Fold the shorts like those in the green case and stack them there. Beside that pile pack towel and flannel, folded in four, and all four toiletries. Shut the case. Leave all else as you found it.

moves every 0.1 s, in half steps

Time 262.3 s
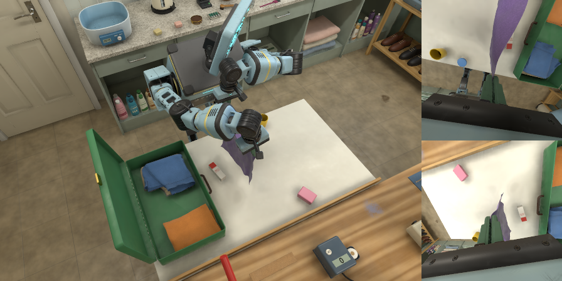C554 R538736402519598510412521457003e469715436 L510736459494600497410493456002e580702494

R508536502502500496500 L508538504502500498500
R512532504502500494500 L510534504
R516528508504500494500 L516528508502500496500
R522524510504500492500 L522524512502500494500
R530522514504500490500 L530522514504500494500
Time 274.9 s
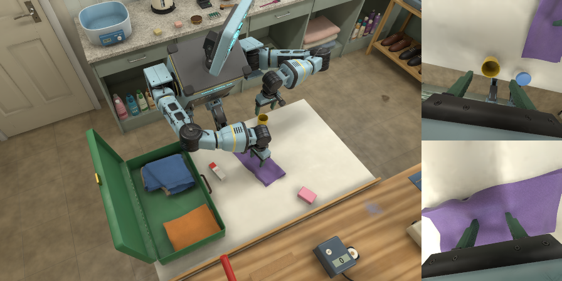C554 R549808438500600500443499582059e473746431 L561781496497600506409499458080e628732536

hold
hold
hold
R500502500
hold
R500502500
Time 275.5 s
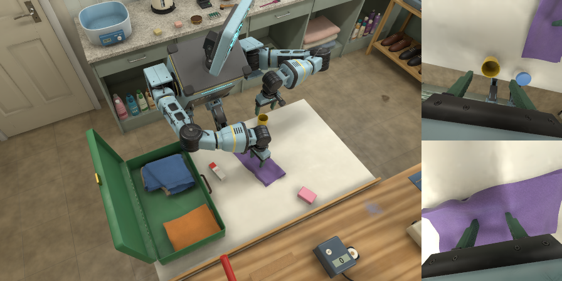C554 R549809438500600500443499582059e473746431 L561781496497600506409499458080e628732536

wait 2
R500502500
R500504500
hold
R500502500500500500497
hold
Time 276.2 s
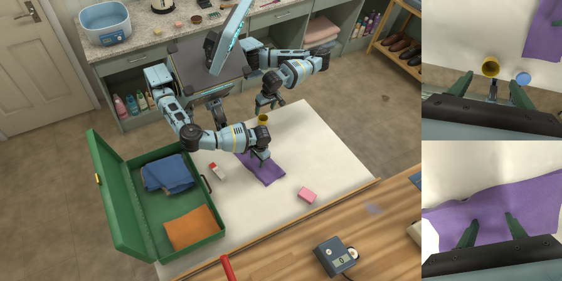C554 R549810438500600500443500582059e473746431 L561781497497600506409499458080e628732536

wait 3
R500504500
R500506500500500500503
hold
hold
R500506500500500500497
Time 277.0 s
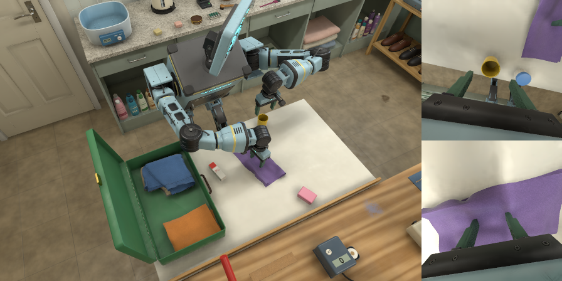C554 R550810438500600500443500582059e473746431 L561781497497600506409499458080e628732536

hold
hold
hold
R500506500500500500497
hold
